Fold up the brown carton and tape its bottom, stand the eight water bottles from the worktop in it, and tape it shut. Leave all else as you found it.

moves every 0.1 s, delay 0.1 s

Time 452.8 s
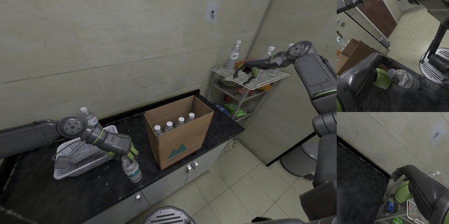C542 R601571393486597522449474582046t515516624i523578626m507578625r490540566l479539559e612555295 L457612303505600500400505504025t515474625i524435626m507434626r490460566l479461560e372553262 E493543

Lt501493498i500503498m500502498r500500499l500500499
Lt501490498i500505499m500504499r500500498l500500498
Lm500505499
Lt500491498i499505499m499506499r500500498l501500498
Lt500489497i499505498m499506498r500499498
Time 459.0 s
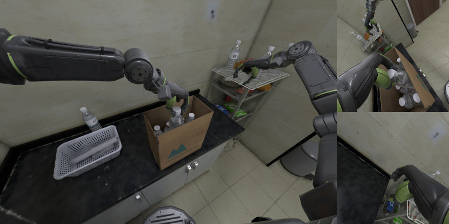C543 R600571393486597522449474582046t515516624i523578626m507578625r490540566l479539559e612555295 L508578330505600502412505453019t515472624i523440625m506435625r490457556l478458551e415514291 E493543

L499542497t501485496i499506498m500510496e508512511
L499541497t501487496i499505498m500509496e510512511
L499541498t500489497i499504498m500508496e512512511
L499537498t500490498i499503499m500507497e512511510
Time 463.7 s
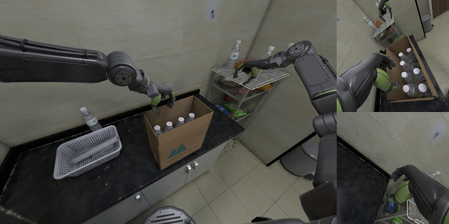C543 R600571393486597522449474582046t515516624i523578626m507578625r490540566l479539559e612555295 L490574340505600504431507428048t515485624i524422625m506422625r490460566l478461559e407508282 E493543

L451498515500475499500
L451500515500476499500e482502486
L451501515500476499500e478512491
L450501515501475499500e479513493
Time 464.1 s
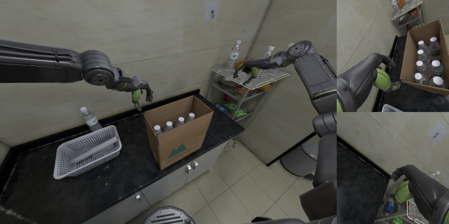C542 R600571393486597522449474582046t515516624i523578626m507578625r490540566l479539559e612555295 L469574347506600506462508408048t515485624i524422625m506422625r490460566l478461559e398509275 E493543

L451502515501475499500e482514495
L452504515500476499500e485514496
L452505515500476499500e488513497
L451505515501475499500e488516499
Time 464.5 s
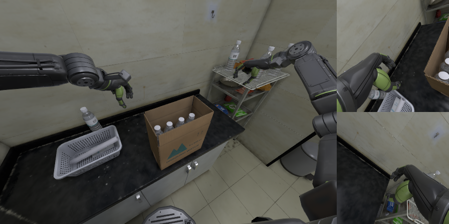C542 R601571393486597522449474582046t515516624i523578626m507578625r490540566l479539559e612555295 L448576354505600508499508400048t515485624i524422625m506422625r490460566l478461559e391514272 E493543

L452506515501475499500
L451508515500475499500
L451508515500476499500e494516505
L451509515500476499500
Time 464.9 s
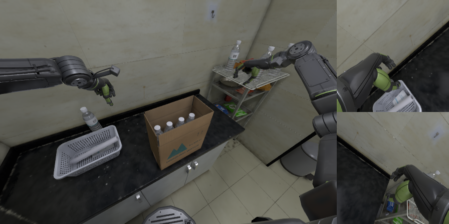C542 R601571393486597522449474582046t515516624i523578626m507578625r490540566l479539559e612555295 L427580361503599510535508407048t515485624i524422625m506422625r490460566l478461559e387521272 E493543

L451511515500475499500
L451512515501475499500
L452512515501476499500
L453513515500476499500e505516515
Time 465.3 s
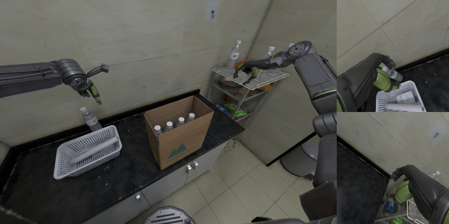C543 R601571393486597522449474582046t515516624i523578626m507578625r490540566l479539559e612555295 L406585368501599511567507426048t515485624i524422625m506422625r490460566l478461559e387526276 E493543

L453515515500475499500
L452517515501475499500
L453517515501477499500
L458517513501479499500
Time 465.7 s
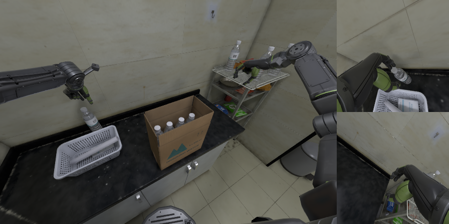C543 R601571393486597522449474582046t515516624i523578626m507578625r490540566l479539559e612555295 L385593375499599511589506455048t515485624i524422625m506422625r490460566l478461559e391534283 E493543

L470513509501484499500
L481508505500490500500
L490502502
hold
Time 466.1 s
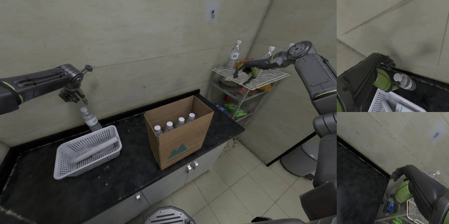C543 R601571393486597522449474582046t515516624i523578626m507578625r490540566l479539559e612555294 L376597378498599511596505471048t515485624i524422625m506422625r490460566l478461559e395538289 E493543

L500499498501500500500
hold
hold
L498502499t500502500i500498500m500497500
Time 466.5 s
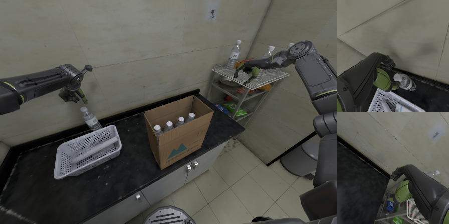C543 R601571393486597522449474582046t515516624i523578626m507578625r490540566l479539559e612555295 L376597379498599511596505471048t515485624i524422625m506422625r490460566l478461559e395538289 E493543

L498507498
L497513496e501504502
L495517495
L496518496
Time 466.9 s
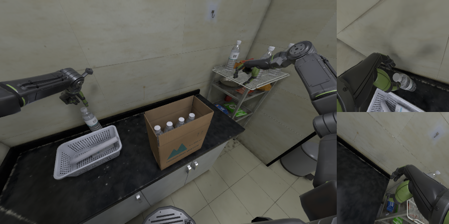C543 R601571393486597522449474582046t515516624i523578626m507578625r490540566l479539559e612555295 L375602378498599512596505471052t515486624i524420625m507420625r490460566l478461559e394540288 E493543

L497519496
L498517497
L499515498
L500511499
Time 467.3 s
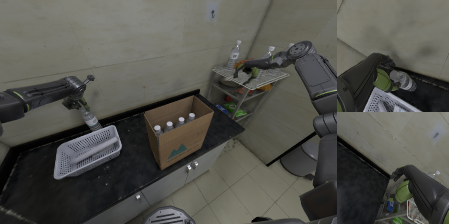C543 R601571393486597522449474582046t515516624i523578626m507578625r490540566l479539559e612555295 L374610377498599511596505471052t515486624i524420625m507420625r490460566l478461559e394544289 E493543

L500507499500501500500
L500502498
hold
L499499498
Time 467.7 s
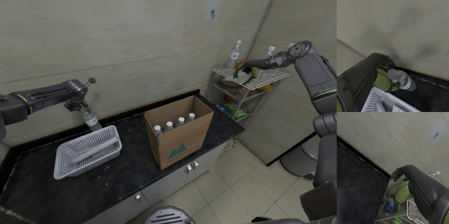C543 R601571393486597522449474582046t515516624i523578626m507578625r490540566l479539559e612555295 L374612377498599511595505470052t515486624i524420625m507420625r490460566l478461559e394545289 E493543

hold
Lt500494500i500506500m500506500
Lt500488500i500512500m500512500
Lt500488500i500512500m500512500
Lt500489500i500511500m500512500
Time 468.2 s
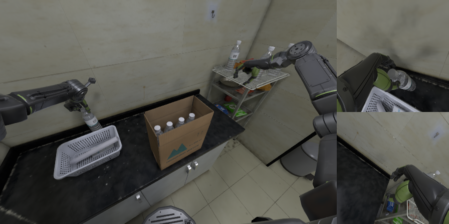C543 R601571393486597522449474582046t515516624i523578626m507578625r490540566l479539559e612555295 L374612377498599511595505470035t515478624i524429625m507428625r490460566l478461559e394545289 E493543

Lt500498500i500505500m500505500
Lt500501500m500501500
Lt502484495i499506498m499507497r500500498l501500499
Lt504467487i498514495m499515493r500500497l501500497
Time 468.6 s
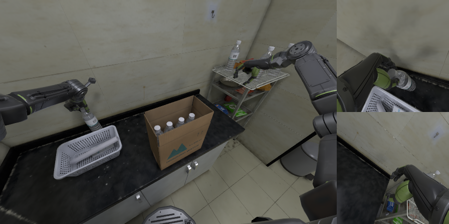C543 R601571393486597522449474582046t515516624i523578626m507578625r490540566l479539559e612555295 L374612377498599511595505470025t515475625i524436625m506434626r490460566l478461559e394545289 E493543

Lt505457479i497520492m499521489r500500497
Lt504463483i497517493m499521490r500500497l501500497
Lt503470488i498514495m499519491r500500497
Lt502473490i498512496m499518492r500500497l500500498
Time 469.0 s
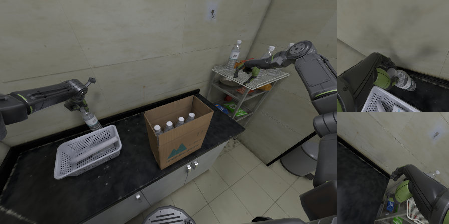C543 R601571393486597522449474582046t515516624i523578626m507578625r490540566l479539559e612555295 L374612377498599511595505470019t515470623i523438624m506434625r490460562l479461556e394545289 E493543

Lt502475491i498511496m500517493r500500497l500500498
Lt502478493i498509497m500515494l500500498
Lt501480493m500514494r500499497l500499498
Li499508497l500499498
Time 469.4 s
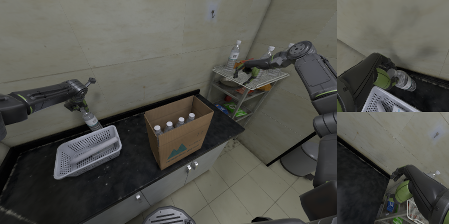C543 R601571393486597522449474582046t515516624i523578626m507578625r490540566l479539559e612555295 L374612377498599511595505470020t515471624i523438625m506435625r490460558l479460553e394545289 E493543

Lt501481494
L499498498r499499499l500499499
L499495498t501480493
L500491499
L502482499t501477492i499510497m500515494r500498499
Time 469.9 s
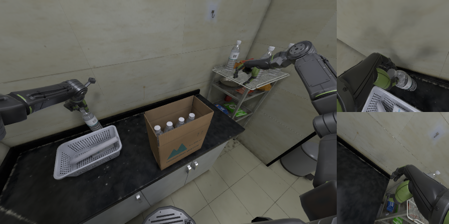C543 R601571393486597522449474582046t515516624i523578626m507578625r490540566l479539559e612555294 L374612377498599511595505470020t515471624i523438624m506435625r490458557l478459551e394544288 E493543

L506473499501501500500t502472490i498512496m500517492
L514466501501504500500t503469487i498514495m499519491e503484499
L523464503500508500500t504468487e506481501
L534464506500511500500t504470488i498512495e508482502
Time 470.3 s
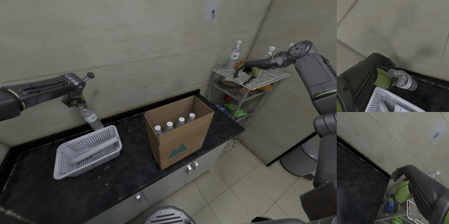C543 R601570393486597522449474582046t515516624i523578626m507578625r490540566l479539559e613555294 L378601378498599512594505466019t514471623i524439624m506435626r490457556l478459551e394538287 E493543

L542464508500513500500t503472490i498511496m500518492e510484504
L547464507500515499500t503474490i498510496m501517492e511484505
L549463506500516499500t503475491e512483503
L549463504500516500500t503476492i498509497m500516493e512484502
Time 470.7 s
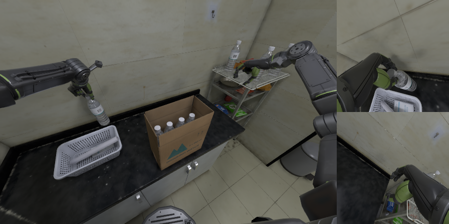C543 R601571393486597522449474582046t515516624i523578626m507578625r490540566l479539559e612555294 L396587381501599511585505448019t514471624i524439624m506435626r490457556l478459551e398530287 E493543

L549463502501516500500t503477492i498508497e512485503
L549463500500516500500t503478492m498515493e515484504
L548463499500516500500t503478493i499507497e516485504
L548463499500516499500i499508497m499515493e516486503
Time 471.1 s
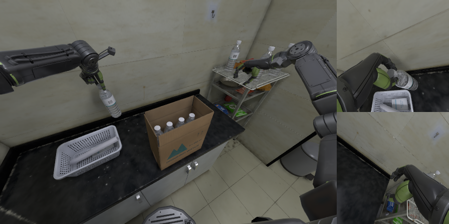C543 R601571393486597522449474582046t515516624i523578626m507578625r490540566l479539559e612555294 L418572383503599511570505429019t514471624i523439624m506435626r490457556l478459551e403523288 E493543

L549463497500517499500t503476492i499510497m500516493e517486504
L548463494500517500500t503474491e517487503
L547463492501516500500e518487503
L547462491500516500500t502476491i498510496m500517492e519488502
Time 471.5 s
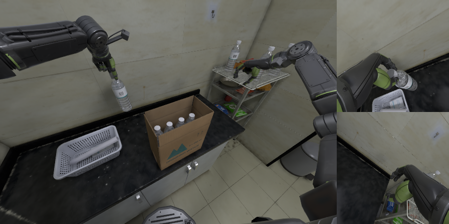C543 R601571393486597522449474582046t515516624i523578626m507578625r490540566l479539559e612555294 L439557382506599509550505414019t515471624i524439625m506435626r490457556l478459551e409516289 E493543

L546462490500516499500t501477492m500516492e521488504
L546463488500516499500t501478493i498509497m500516493e521488503
L546463487500517500500e523489502
L545463485500517500500e524489502
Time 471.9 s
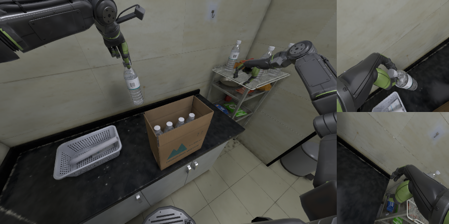C543 R600571393486597522449474582046t515516624i523578626m507578625r490540566l479539559e612555294 L460542378509599507528505404019t514471624i523439625m507435626r490457556l478459551e418511290 E493543

L544464482500517499500t502479493i499508497m499515493e524490501
L545466480500517499500i499507497m499514493e524490500
L546472478500518500500t502480494m499514494e524493501
L548480475500519500500t502480493e521495501
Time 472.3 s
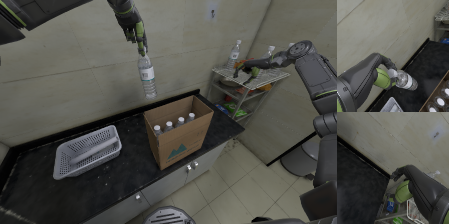C543 R600571393486597522449474582046t515516624i523578626m507578625r490540566l479539559e612555294 L480528371510599505502505400020t514471624i523439624m507435625r490457556l478459551e427506289 E493543

L548488472500520500500t503477492i499509497m499516493e517498502
L548494469500520499500t503476491m499516492e514500503
L548497466500521499500e514501503
L545498465500521499500e515502504
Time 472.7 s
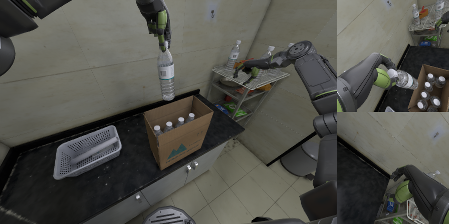C543 R600571393486597522449474582046t515516624i523578626m507578625r490540566l479539559e612555294 L502524359512599501472505404019t515471624i524439624m507435626r490457556l478459551e433505290 E493543

L540497467500519500500e515502503
L531498474500515500500e514502503
L519497483500509499500e510502502
L507497491500504499500e506502502
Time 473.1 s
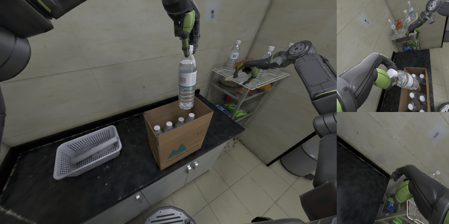C543 R600571393486597522449474582046t515516624i523578626m507578625r490540566l479539559e611555295 L518524347511599499449505414019t515471624i524439624m507434625r490457556l478459551e437506291 E493543

L500497496t502478492e503501501
Le503500501
L498498498500500500500
hold
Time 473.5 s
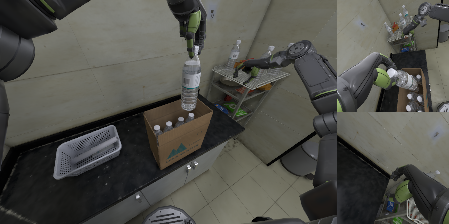C543 R600571393486597522449474582046t515516624i523578626m507578625r490540566l479539559e612555294 L519524346512599499447505415019t515471624i524439624m507435625r490457556l478459551e438506291 E493543

L499497498
hold
hold
hold
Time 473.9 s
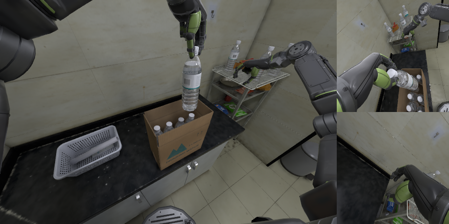C543 R600571393486597522449474582046t515516624i523578626m507578625r490540566l479539559e611555294 L519525346512599498447505415019t515471624i524439624m507435625r490457556l478459551e438506291 E493543

hold
L499505498
L499515498
L500528497
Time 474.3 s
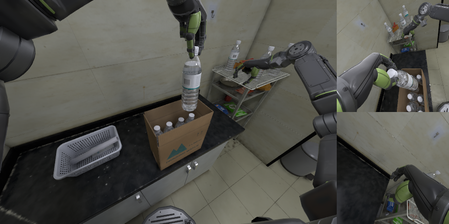C543 R600571393486597522449474582046t515516624i523578626m507578625r490540566l479539559e612555295 L520527346512599499447505415019t515471624i524439624m507435625r490457556l478459551e436507292 E493543

L501537495e491512507
L503544492e491512506
L504545489e493513507
L505545487e495513507
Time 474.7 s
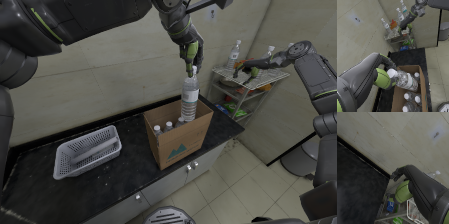C543 R600571393486597522449474582046t515516624i523578626m507578625r490540566l479539559e612555294 L521544344512599499447505415019t515471624i524439624m507435625r490457556l478459551e432512295 E493543

L505543487e498513507
L504544489e500514508
L502544492e501514508
L501543495e502516509
